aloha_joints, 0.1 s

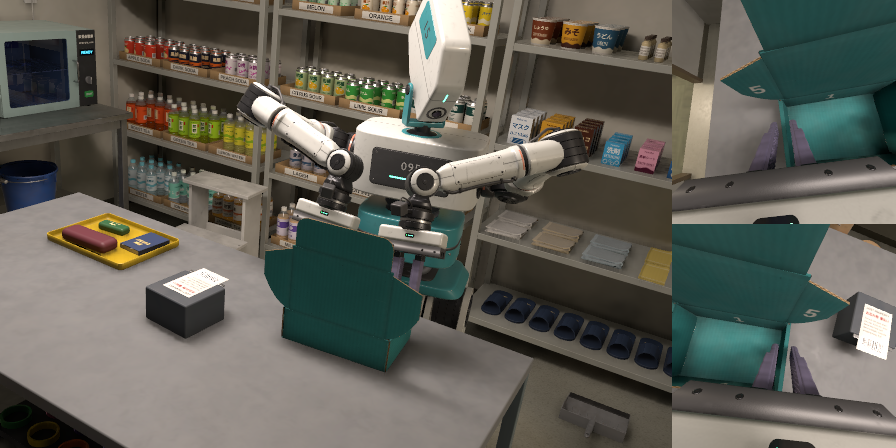R joints 121 22 -114 98 -89 74 77, 546 -108 99, 41 -11 -90, -8 -99 9, 22. L joints 123 21 -119 95 -86 67 65, 565 102 98, 43 5 -90, -8 -99 -9, 22. Torso joints 309. Base. Camera 1672 304 718, -89 -28 -37, -34 94 9
[2.144, 0.373, -2.071, 1.667, -1.499, 1.161, 1.137, 0.17, 2.106, 0.385, -1.991, 1.717, -1.555, 1.292, 1.347, 0.17, 0.309, 0.000, 0.000, 0.000]

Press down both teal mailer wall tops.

[2.142, 0.374, -2.072, 1.668, -1.502, 1.159, 1.137, 0.00, 2.103, 0.385, -1.992, 1.714, -1.556, 1.291, 1.345, 0.00, 0.309, 0.000, 0.000, 0.000]
